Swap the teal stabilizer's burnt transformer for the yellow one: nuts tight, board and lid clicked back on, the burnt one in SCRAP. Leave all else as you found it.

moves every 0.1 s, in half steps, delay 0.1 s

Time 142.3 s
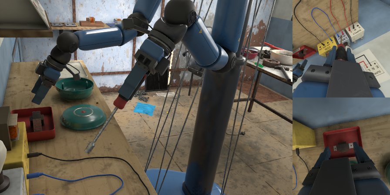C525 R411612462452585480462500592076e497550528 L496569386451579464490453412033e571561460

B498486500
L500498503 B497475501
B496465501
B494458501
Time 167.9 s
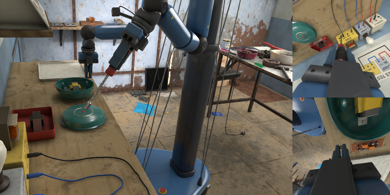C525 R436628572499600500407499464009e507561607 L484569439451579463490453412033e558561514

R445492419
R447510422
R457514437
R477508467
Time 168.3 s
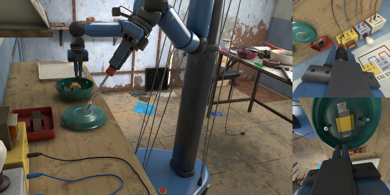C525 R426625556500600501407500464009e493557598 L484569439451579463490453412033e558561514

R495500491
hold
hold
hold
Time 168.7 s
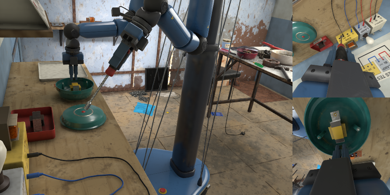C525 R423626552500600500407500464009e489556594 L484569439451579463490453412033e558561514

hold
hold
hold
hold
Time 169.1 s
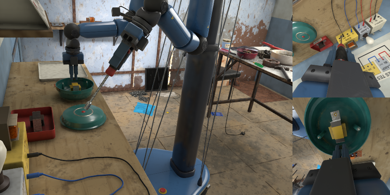C525 R423626552500600500407500464009e489556595 L484569439451579463490453412033e558561514

R500528503
R497556502
R496552501
R497536500
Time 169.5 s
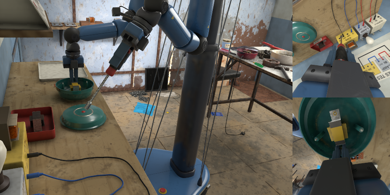C525 R423633552500600500407500464009e488555594 L484569439451579463490453412033e558561514

R500524500
R503512500
R503506500
R501506502
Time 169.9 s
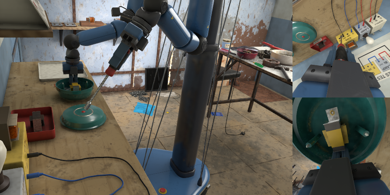C525 R422639552500600500407500464009e486554593 L484569439451579463490453412033e558561514

R500504500
hold
hold
R500500500500512500500
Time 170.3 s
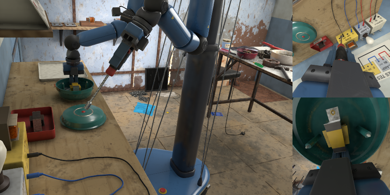C525 R423640552500600500407500464009e486554593 L484569439451579463490453412033e558561514

R500500500500526500500
R500500500500530500500
R500502500500526500515
R500502500500516500500
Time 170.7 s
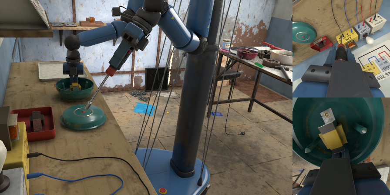C525 R423640552500600500402500481009e486554593 L484569439451579463490453412033e558561514

hold
hold
hold
hold
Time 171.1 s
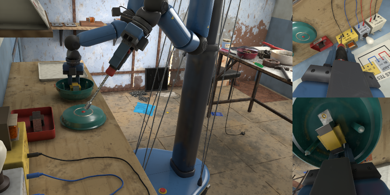C525 R423640552500600500401500486024e486554593 L484569439451579463490453412033e558561514

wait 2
R498486501500480500500 L478506540497512490500
R498468501500464500503 L456514580494526476500
R501440502498470501503 L448516596493532475500
R504422502495490504503 L448514596496532475500
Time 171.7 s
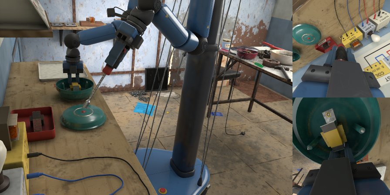C525 R422636552500600500404500472024e487555593 L479570448455582466478452415033e558561513

R505444504483534513503 L449514595497530477500
R506478505469576522503 L451516594498530478500
R506494508462594527500 L451516594501528479500
R504496512461596528500 L451514594501528479500
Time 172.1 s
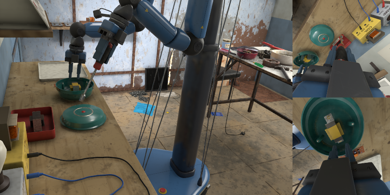C525 R423625553488599489401488496027e498559601 L467574469464589473450457425033e553561511

R504496515464590525500 L452514588501526482500
R503496518466584524500 L454514581503524485500
R504496515467578523500 L461512573505520486500
R504496515470572520500 L464510568505518486500
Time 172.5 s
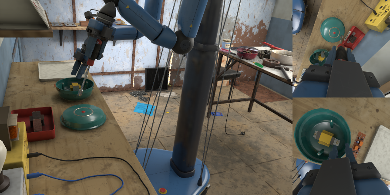C525 R424624556457589481426478564027e515561611 L457578489472594480431466436033e543560510

R505496516472568519500 L465510565503518488500
R506498518473566518500 L465510563504518489500
R506498518473566518500 L465508563505516491500
R506496518473566518500 L465508565506516488500
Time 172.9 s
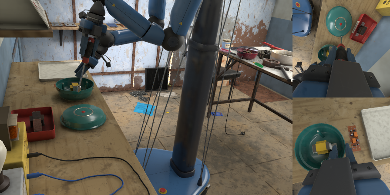C525 R425623559437577492472488595027e521561616 L449580503480597486420475446033e533558512

R504496512481544515500 L461510573506518488500
R501498504492518506500 L454512581507520487500
L455512583509518485500
L460512576510516487500
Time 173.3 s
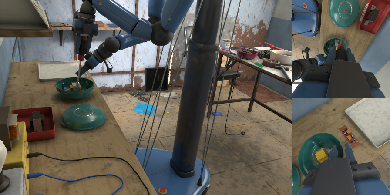C525 R426623562429570504505500600027e520561617 L440583520488599492411486457033e521554516

L474508548507510492500
L491500517503504498500
hold
hold
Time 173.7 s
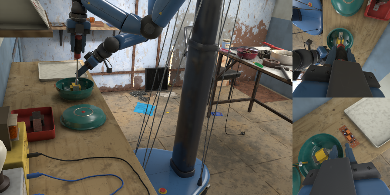C525 R426623562429571504505500600027e520561616 L434585531495600497407494464033e512550519

hold
hold
R498516501
R500532500
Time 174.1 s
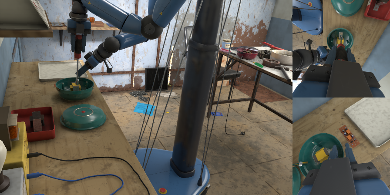C525 R426623562429570504505500600027e520561616 L434585531495600498407494464033e512550519

R500538500
R503534500
R503520500
hold
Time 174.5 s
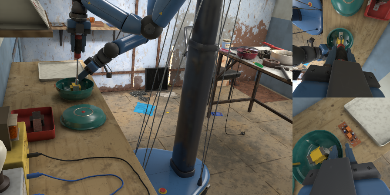C525 R426630562429570504505500600027e519561615 L434585531495600498407494464033e512550519

hold
R500498500500500500473
hold
hold
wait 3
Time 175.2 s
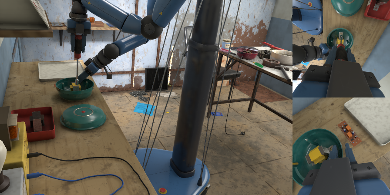C525 R426631562429570504505500600027e519561615 L434585531495600498407494464033e512550519

hold
hold
hold
hold
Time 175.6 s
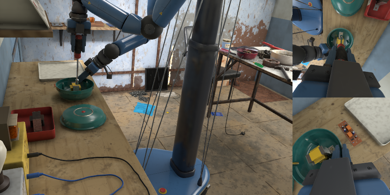C525 R426631562429570503505501600011e519561615 L434585531495600498407494464033e512550519

hold
hold
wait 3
L503526508498466504500
L505552516496432508500
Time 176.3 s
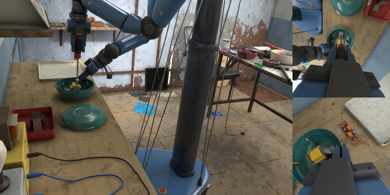C525 R426631562429570502504501600011e519561615 L434585531494600497408494460033e512550519

L509560515496422511500
L511554511499428511500
L509538508499456508500
L504520502500488503500
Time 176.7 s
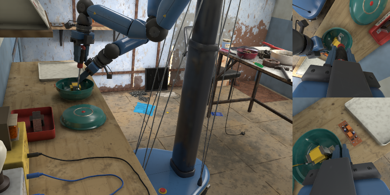C525 R426631562429570502504501600011e519561615 L436598534490599491443487419033e518553521

L500510500499516498500
L499506498498538497500
L497502500494558495500
L496502498492570493500
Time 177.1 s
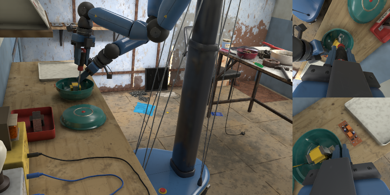C525 R426631562429570502505501600011e519561615 L436600534490599491429486431033e519553521

L495502496492572493500
L496502495495570494500
L496502495495568494500
L498502497492566493500
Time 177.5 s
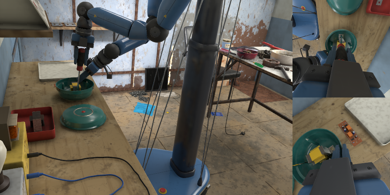C525 R426631562429570502505501600011e519561615 L435600533490599491403488479033e519553521

L498502497491566495500
L498502497492566496500
L498502497494568495500
L498502497491568495500
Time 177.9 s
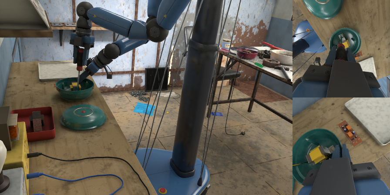C525 R426631562429570502505501600011e519561615 L435600533490599491405493530033e518553520

L498502497491566495500
L498502497492566496500
L498502497492566496500
L498502497492560496500
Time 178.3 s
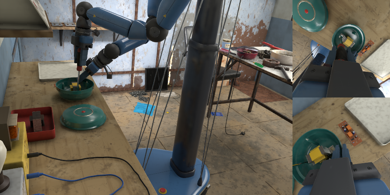C525 R426631562429570502505501600011e519561615 L435600533490599492432499573033e518553520

L495502494498518497500
L492502493504472499500
L491502492507448499500
L491502492507450499500
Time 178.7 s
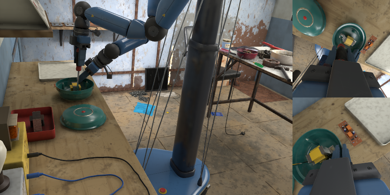C525 R426631562429570502505501600011e519561615 L434600532493600494435500576033e516552520

L490504490505488496500
L489504489504530492500
L490504490504550492500
L494506492505552494500
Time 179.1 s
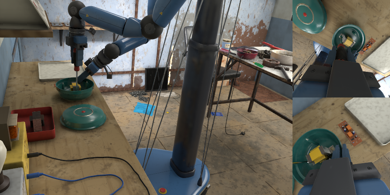C525 R426631562429570502505501600011e519561615 L432600530498600498436500577033e512550519

L496506495502534496500
hold
hold
L502506499500500500500
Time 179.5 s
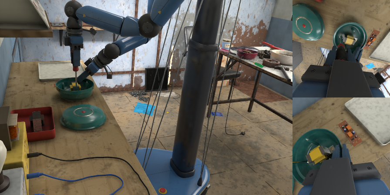C525 R426631562429570502505502600011e519561615 L431600530500600500453500588033e510548518

hold
hold
L500496500
L503484500
L508462504498500504500
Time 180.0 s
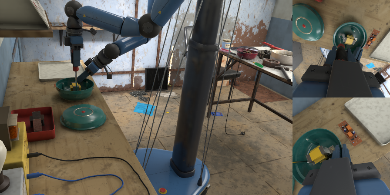C525 R426631562429570502505501600011e519561615 L431599530500600500453500588033e510549518

L512446506496504508500
L511440504496504508500
L507444502498500504500
L501468502
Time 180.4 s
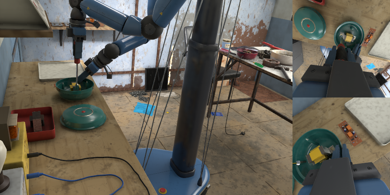C525 R426631562429570502505501600011e519561615 L433589531495600498455500589033e513550519

L497490500500500500500
hold
hold
hold
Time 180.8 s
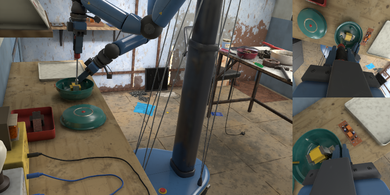C525 R426631562429570502504502600011e519561615 L433585531495600498455500589033e512550519

hold
hold
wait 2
L500498500501460502500
L500498500505418504500
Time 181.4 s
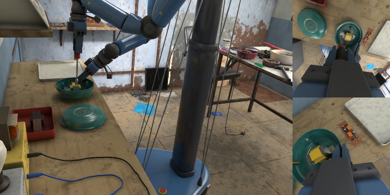C525 R426631562429570502505501600011e519561615 L434585531495600498451499587033e512550519

L500500500505406504500
L500500500504404502500
L500498500504404502500
L500498500505406504500
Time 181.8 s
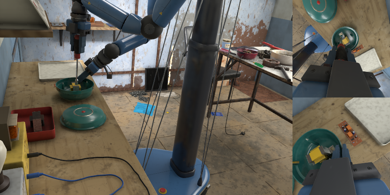C525 R426631562429570502505501600011e519561615 L434585531494600497406496533033e512550519

L500500500505406504500
L500500500507412502500
L500498500504444502500
hold
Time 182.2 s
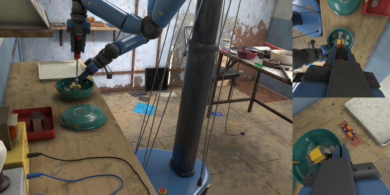C525 R426631562429570502505501600011e519561615 L434585531494600498406494467033e512550519

hold
hold
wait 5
L503524508497464502500
L508550514496430505500
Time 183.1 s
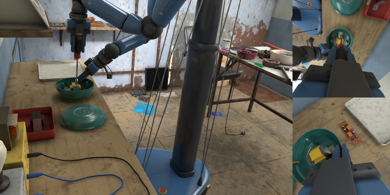C525 R426631562429570502505501600011e519561615 L434585531494600497407493464033e512550519

L512560516499422511500
L513556513500428513500
L509538508499456508500
L503520500500488503500
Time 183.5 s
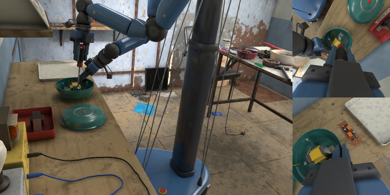C525 R426631562429570502505502600011e519561615 L436597534490599492440488421033e518553521

L499508498499516498500
L499504498496538495500
L497502500494558495500
L496502498492570493500
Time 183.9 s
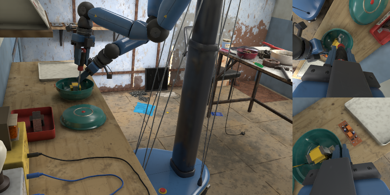C525 R426631562429570502505501600011e519561615 L436600534490599491433486427033e519553521

L495502496492572493500
L496502495495568494500
L496502495494568495500
L496502495492568493500
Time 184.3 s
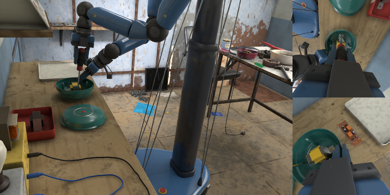C525 R426631562429570502505502600011e519561615 L435600533490599491405488471033e518553521

L498502497492566493500
L498502497491566495500
L498500497491568495500
L498500497492568496500
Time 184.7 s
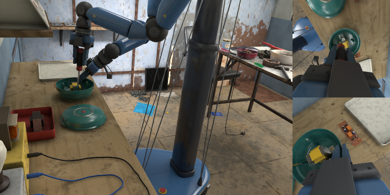C525 R426631562429570502505501600011e519561615 L435600533490599491403493523033e518553520

L498500497492566496500
L499500498491566495500
L499500498491568495500
L499500498492560496500
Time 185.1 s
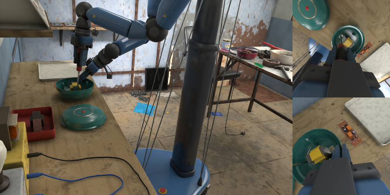C525 R426631562429570502505501600011e519561615 L435600533490599492427498568033e518552520

L496500495496516498500
L492498493503472500500
L491498492506450501500
L491500492506450498500
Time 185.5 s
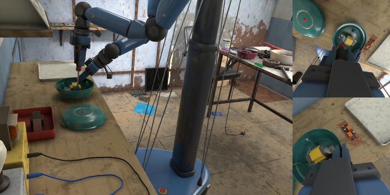C525 R426631562429570502505501600011e519561615 L434600532492599493438500578033e517552520

L490500490505488496500
L490500490504532492500
L490500490504552492500
L492500493502554493500
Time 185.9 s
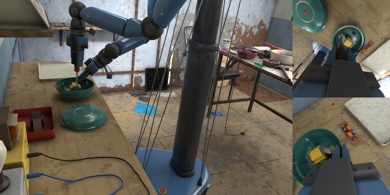C525 R426631562429570502505502600011e519561615 L432600531497600498432500573033e512550519

L496500495500534497500
L499498498
hold
hold
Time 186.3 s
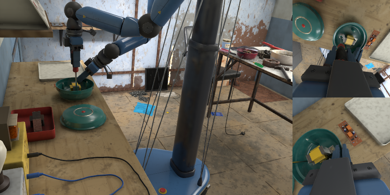C525 R426631562429570502505502600011e519561615 L431600530500600500452500588033e510549518

L500500500497548500500
L500502500497598500500
L500502500498614501500
L500502500498616501500
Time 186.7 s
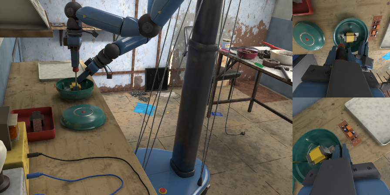C525 R426631562429570502505502600011e519561615 L431601530500600500498500600033e510549518

L500502500497616500500
L499502498497616500500
L499502498500616500500
L499502498500614500500
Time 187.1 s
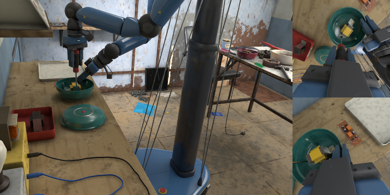C525 R426631562429570502505502600011e519561615 L431601530500600500576500564033e510549518

L500502500498616501500
L500500500498616501500
L500500500498616501500
L500500500498614501500
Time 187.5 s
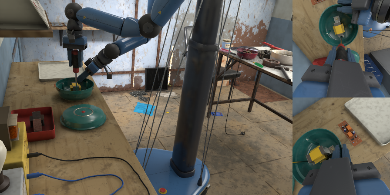C525 R426631562429570502505502600011e519561615 L431602530500600500598500482033e510549518

L500500500500614500500
L500500500500616500500
L500500500500616500500
L500500500500608500510
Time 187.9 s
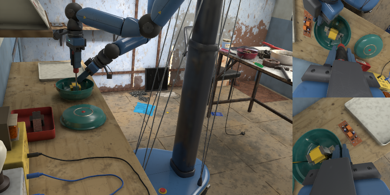C525 R426631562429570502505502600011e519561615 L431602530500600500548500412033e510549518

L500500500502566499507
L500500500502524499500
L499500498500504500500
hold
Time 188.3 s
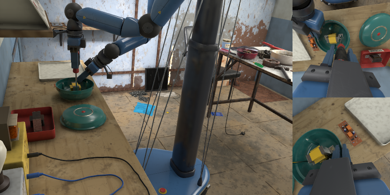C525 R426631562429570502505502600011e519561615 L431602530500600500509500400043e510549518

hold
hold
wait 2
L500500500500450500500
L500500500500400500500
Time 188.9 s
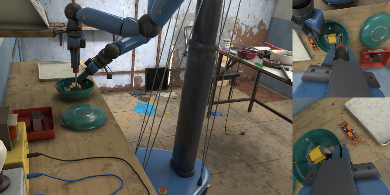C525 R426631562429570502505502600011e519561615 L431602530500600500514500401040e510549518

L500500500500384500500
L500500500500384500500
L500498500500384500500
L500498500500384500500
